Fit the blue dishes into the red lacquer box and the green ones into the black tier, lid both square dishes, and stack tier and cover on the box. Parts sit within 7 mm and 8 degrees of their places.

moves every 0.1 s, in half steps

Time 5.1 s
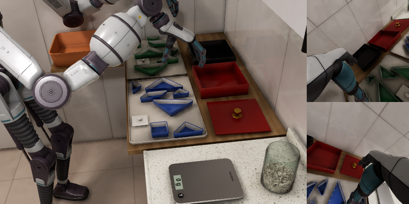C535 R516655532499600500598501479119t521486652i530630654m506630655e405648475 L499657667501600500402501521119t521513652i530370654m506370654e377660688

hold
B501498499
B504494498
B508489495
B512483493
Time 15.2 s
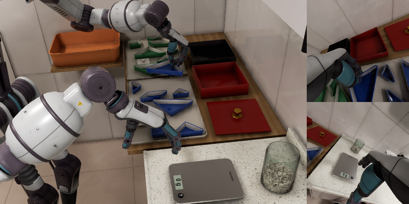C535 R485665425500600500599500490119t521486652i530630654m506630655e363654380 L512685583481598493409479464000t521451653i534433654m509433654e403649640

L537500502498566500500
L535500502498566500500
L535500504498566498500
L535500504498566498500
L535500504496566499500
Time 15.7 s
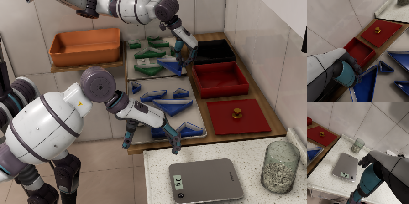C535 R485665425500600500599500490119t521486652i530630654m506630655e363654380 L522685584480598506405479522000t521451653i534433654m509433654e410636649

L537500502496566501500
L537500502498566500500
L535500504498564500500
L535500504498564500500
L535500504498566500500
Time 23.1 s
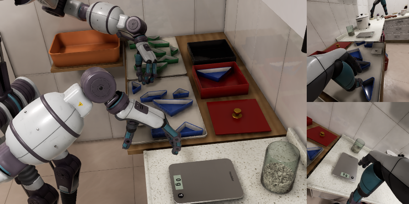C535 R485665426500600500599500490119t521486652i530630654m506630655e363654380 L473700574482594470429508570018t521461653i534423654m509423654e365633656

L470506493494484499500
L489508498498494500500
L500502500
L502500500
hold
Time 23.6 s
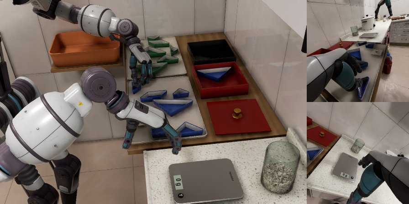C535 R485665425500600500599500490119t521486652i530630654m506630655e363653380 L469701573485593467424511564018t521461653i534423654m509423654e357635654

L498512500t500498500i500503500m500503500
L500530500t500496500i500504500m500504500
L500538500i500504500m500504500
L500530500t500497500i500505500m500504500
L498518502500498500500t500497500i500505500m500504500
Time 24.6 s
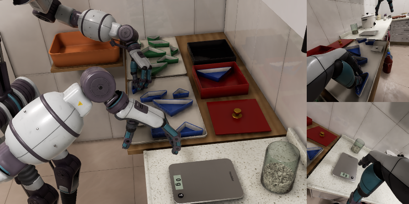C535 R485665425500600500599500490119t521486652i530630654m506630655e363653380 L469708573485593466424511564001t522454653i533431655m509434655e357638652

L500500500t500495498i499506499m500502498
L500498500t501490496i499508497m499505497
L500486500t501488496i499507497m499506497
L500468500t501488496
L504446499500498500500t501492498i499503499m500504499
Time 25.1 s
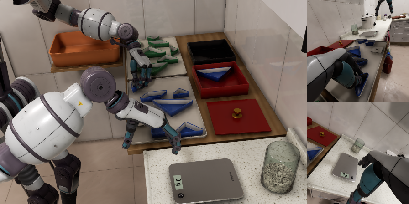C535 R485665425500600500599500490119t521486652i530630654m506630655e363653380 L469705574485593466424511564000t522453652i533434654m508434654e357636653

L512428500498496500500
L534426498498486500500
L562442497500474500500
L591466496500464500500t501490497i500505499m500504498
L613484494500454500500t501489496i499505498m499505497e551556466
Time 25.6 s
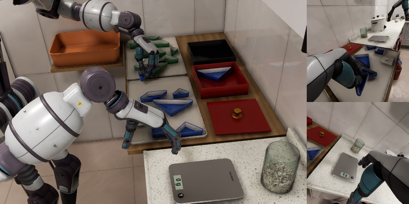C535 R485665425500600500599500490119t521486652i530630654m506630655e363653380 L481690573491593464414511550000t522453653i533434654m509434654e362636654

L627496493500446500500t501488496i499506498e555582443
L631500493502444498500e561596422
L631502493502444498500e568602404
L632498490502444498500
L632504490502442500500
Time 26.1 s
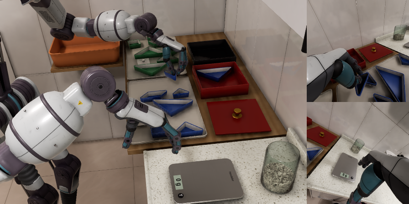C535 R485665425500600500599500490119t521486652i530630654m506630655e363653380 L516689570508592463401510503000t522453652i533434654m508434654e379659634

L634500490504442497500
L634500488504444497500
L632502488504444497500
L632500488504442497500
L634500486504442499500
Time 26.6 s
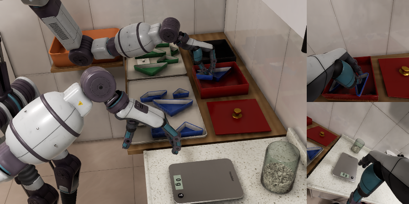C535 R485665425500600500599500490119t521486652i530630654m506630655e363653380 L548689568523592470409510459000t522453652i533434654m508434654e406675599

L625500486504446499500
L614502488504452499500e608486391
L588502490504462499500
L560498493504474497500
L531500494504486499500
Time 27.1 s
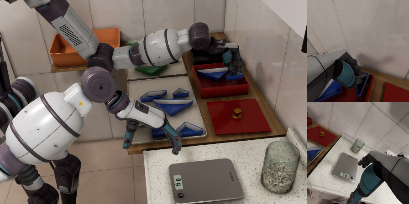C535 R485665425500600500599500490119t521486652i530630654m506630655e363653380 L578689565534593483435510425000t522453652i533434654m508434654e430672574

L511502496502494500500
Lt501490497i499505498m500504498
Lt500492498i499504499m500503499
L500498500502500500500
hold
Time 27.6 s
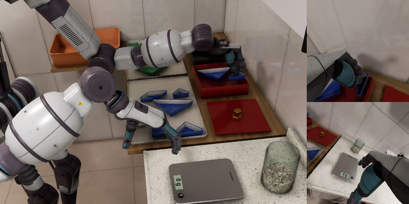C535 R485665425500600500599500490119t521486652i530630654m506630655e363653380 L579689565534593484437510423000t521453653i533434655m509434654e432672572

hold
hold
hold
L500500502
hold
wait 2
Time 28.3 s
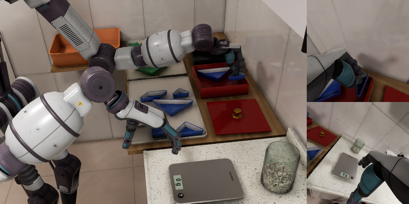C535 R485665425500600500599500490119t521486652i530630654m506630655e363653380 L579689565534593485437511423000t521453653i533434655m509434654e432672572

L500500500500492500500
L498500502500486500500
L498500500500484500500t501491497
L500502500500484500500
L500514500500490500500
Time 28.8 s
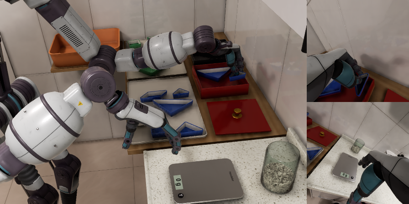C535 R485665425500600500599500490119t521486652i530630654m506630655e363653380 L579690566536593488446510416000t521453653i533434655m509434654e433672567

L500530500
L498548500
L500558500
L500560498
L499552494e490506502
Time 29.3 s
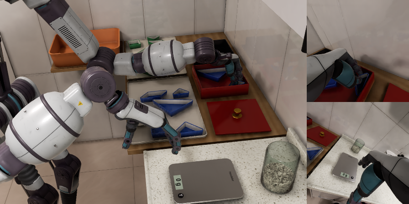C535 R485665425500600500599500490119t521486652i530630654m506630655e363653380 L579703566535593489446510416000t521453653i533434655m509434654e431673566

L499540494t501489496i499505498m500504498
L499528496t501492497i499504498
L500514498
hold
hold
Lt500491497
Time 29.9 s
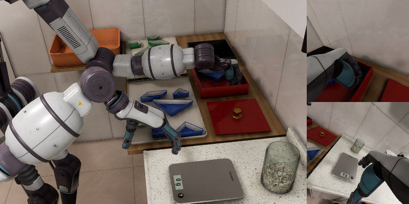C535 R485665425500600500599500490119t521486652i530630654m506630655e363653380 L579708565536593489446511416000t522453652i533434655m509434654e430673566

Lt501489497i499506498m499506498
L500498500t501488496m499506497
L498496500500502500500
L498496500500508500500t500490497m500505497
L498496500500512500500t500492498i499505498m500504498
L498502500
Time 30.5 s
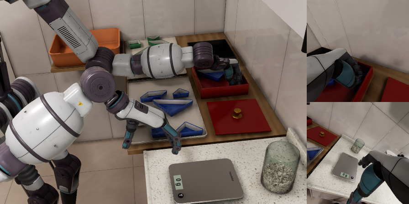C535 R485665425500600500599500490119t521486652i530630654m506630655e363653380 L578707565535593487442511419000t522453653i534434655m509434654e429674568

L500506500500504500500
L500506500
hold
Lt500491497
Lt501489497i498506498m499505498
Lt500491497i499505498m500504498
Lt500497499i500502499m500502499
Lt500501500i501500500m501500500
Li500499500m500499500
Lt500501500
Lt500502500i499499500m499499500
Lt499504500i500497500m500497500
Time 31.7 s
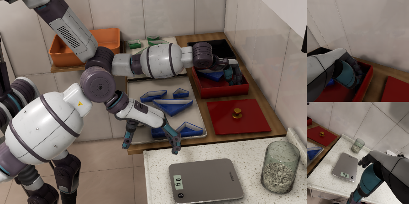C535 R485665425500600500599500490119t521486652i530630654m506630655e363653380 L578708565535593487441511420001t522454653i534432655m509432655e429674569

Lt499508501i500492500m500492500
Lt499510501
Lt499510501i500495500
Lt499510501
Lt498508501
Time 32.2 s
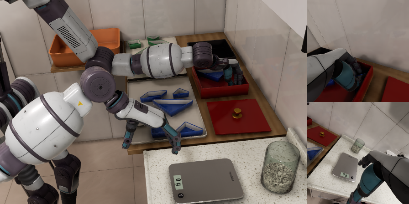C535 R485665425500600500599500490119t521486652i530630654m506630655e363653380 L578708565535593487441511420016t522461653i534424655m509424655e429674569

L502502498t498507501
L502486498
L500466500
L500444500t499501501
L500438500t500497500
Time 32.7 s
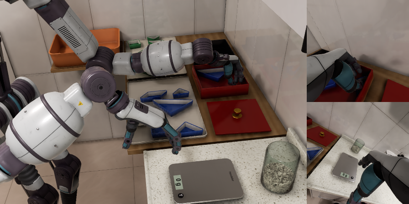C535 R485665425500600500599500490119t521486652i530630654m506630655e363653380 L578703565535593486441511420022t520467653i534424655m509424655e430674569

L500456500t501494500
L497480496500498500500t501494500
L487494482502494502500e498502490
L475498462503490504500t500498500e494504481
L458498436505482507500e495504483
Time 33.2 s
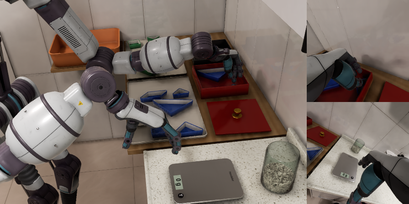C535 R485665425500600500599500490119t521486652i530630654m506630655e363653380 L576695561535593489444511418016t521461654i534424655m509424655e430673567

L442502415508476509500e499502486
L434500402508472511500e507498484
L431500397508472513500e517494472
L430500395509470515500e516494442
L430502395507470515500e509496415
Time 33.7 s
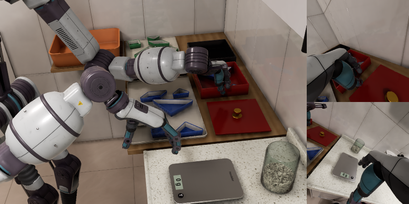C535 R485665425500600500599500490119t521486652i530630654m506630655e363653380 L558695538528596503465513407016t521460654i534424655m509424655e430674560

L433498396505472515500e505494406
L433500400505472515500e500492396
L433504400505470515500e496490389
L433510396505470515500e491484380
L435514400505472515500e475478360
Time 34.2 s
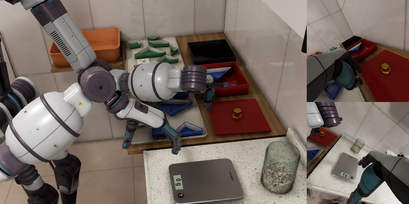C535 R485665425500600500599500490119t521486652i530630654m506630655e363654380 L541695515516598512486514402016t521460654i534424655m509424655e428672533

L438514405504474513500e460470345
L439518411504474513500e456460347
L442520417504476511500e463452364
L453518429502480510500e473454393
L469514451501486508500e483464430
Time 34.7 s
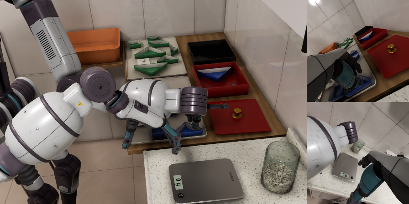C535 R485665425500600500599500490119t521486652i530630654m506630655e363653380 L523700491501599516508516402016t521460654i534424655m509424655e418662498

L481512473501492506500e493480461
Le497490484
hold
hold
hold
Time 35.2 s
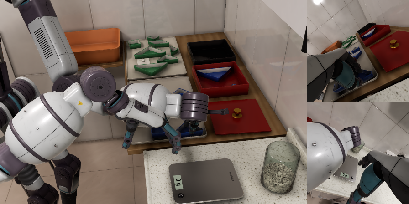C535 R485665425500600500599500490119t521486652i530630654m506630655e363653380 L520701488498599517512517402016t521460654i534424655m509424655e417659493

L497520496t500495500i500504500m500503500e502506510
L497534494502502500500t500494500i500505500m500505500e505510517
L498536498t500494500i500506500m500505500e506510519
L500524500t500494500i500506500m500506500e504508513
L500510500t500494500i500506500m500506500
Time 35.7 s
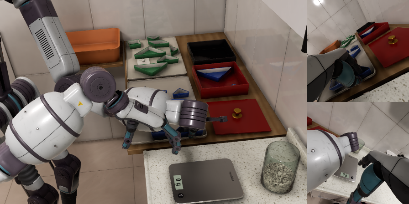C535 R485665425500600500599500490119t521486652i530630654m506630655e363653380 L520707487499598518511518402003t521454654i534430655m509430655e418661496

Lt500495500i500506500m500506500
Lt500495498i499503499m499502499
Lt501486494i498506497m499505496
Lt503477490i497510495m499509494
L502494500t503476490i497511495m499510494
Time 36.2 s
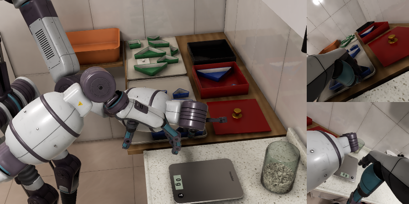C535 R485665425500600500599500490119t521486652i530630654m506630655e363653380 L520708487499598517511518402000t521451653i534433655m509432654e418661496

L502478502e496494489
L502458502500504500500e491492483
L501438508500514500500
L505426517500526500500e484520521
L508440533500540500500e487546565
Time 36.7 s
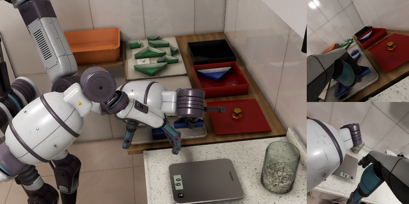C535 R485665425500600500599500490119t521486652i530630654m506630655e363653380 L521696489500599517501517401000t521450653i533433655m509432654e415662496

L511460541502552500500e496564613
L512482547502562502500e503568650
L514494546500566502500e510558671
L512500547498564500500e514542680
L510504547498564500500e503530662
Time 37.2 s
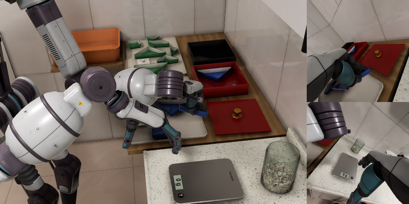C535 R485665425500600500599500490119t521486652i530630654m506630655e363653380 L525690500509598516451519415000t521450653i533433655m509432654e417677534

L513502549498564502500e487522641
L513502549498566502500e479516630
L515500548498566500500e477508632
L515502550496566501500e472502625
L515500552496566501500e473494623
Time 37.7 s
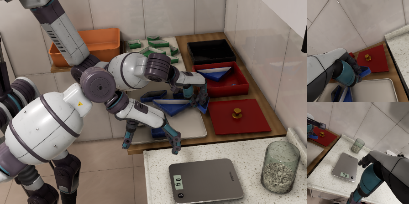C535 R485665425500600500599500490119t521486652i530630654m506630655e363653380 L528690511515598510414518453000t521450653i533433655m509432654e414680568

L515500552498566500500e483482633
L517500552498566498500e495466643
L517500552496566501500e504452648
L518500554496566501500e512438648
L517500552496568501500
